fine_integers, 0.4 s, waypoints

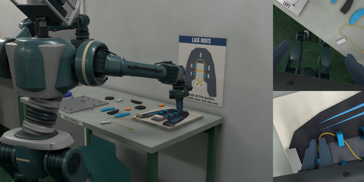R 528 -460 33, -5 -10 -99, -92 40 0, 6. L 353 5 288, 0 0 -100, 0 -100 0, 110. Base. Camera -1119 -822 544, 91 34 -23, 35 -94 0
52845,-45978,3314,16701,-25471,867,552,35251,503,28807,31414,12,2,11000,0,0,0

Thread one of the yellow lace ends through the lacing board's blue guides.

53379,-44652,3249,17174,-26181,182,0,35251,508,28808,31412,12,2,11000,-12,22,-2
